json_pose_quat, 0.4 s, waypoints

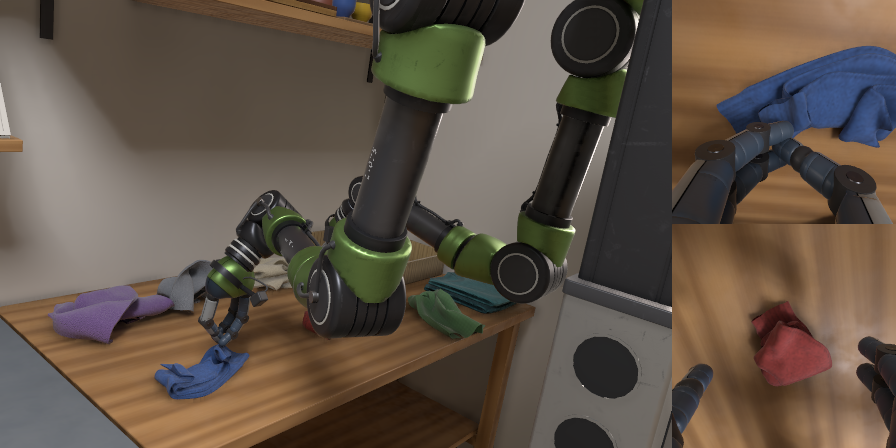R 526 -214 99, 0 0 -100, -99 14 0, 116, tips 0 -67 145, 12 67 147, -12 67 147. L 513 102 62, 15 0 -99, 4 100 0, 0, tips 0 -1 143, 12 -1 146, -12 -1 146. Base. Camera -266 745 533, 63 -74 -23, -74 -66 13
{"right": {"position": [0.526, -0.214, 0.099], "rotation": [0.002, -0.656, 0.755, -0.001], "gripper": 0.116, "thumb": [0.000, -0.067, 0.145], "index": [0.012, 0.067, 0.147], "middle": [-0.012, 0.067, 0.147]}, "left": {"position": [0.513, 0.102, 0.062], "rotation": [0.076, 0.020, 0.997, 0.000], "gripper": 0.000, "thumb": [0.000, -0.001, 0.143], "index": [0.012, -0.001, 0.146], "middle": [-0.012, -0.001, 0.146]}, "base": [0.000, 0.000, 0.000]}

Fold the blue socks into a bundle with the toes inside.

{"right": {"thumb": [0.000, -0.066, 0.146], "index": [0.012, 0.066, 0.147], "middle": [-0.012, 0.066, 0.147]}, "left": {"position": [0.510, 0.125, 0.067], "rotation": [0.059, 0.053, 0.997, 0.001], "thumb": [0.000, 0.006, 0.143], "index": [0.012, -0.006, 0.145], "middle": [-0.012, -0.006, 0.145]}}
